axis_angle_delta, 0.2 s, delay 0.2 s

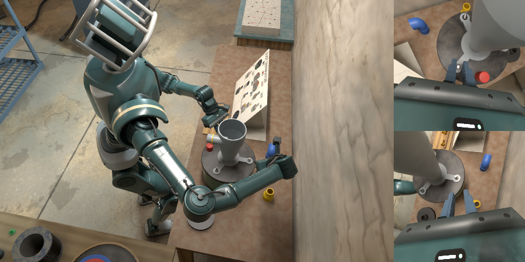R 456 -370 254, 7 58 -81, 99 -12 0, 21. L 390 -147 186, 24 -54 -80, -92 -40 -1, 14. Base. Camera 37 -843 1198, 19 59 -78, 95 -33 -1

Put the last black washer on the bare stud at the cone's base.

left position: 0.1 0.0 -0.2; gripper: 1.2
base: 0.0 0.0 0.0
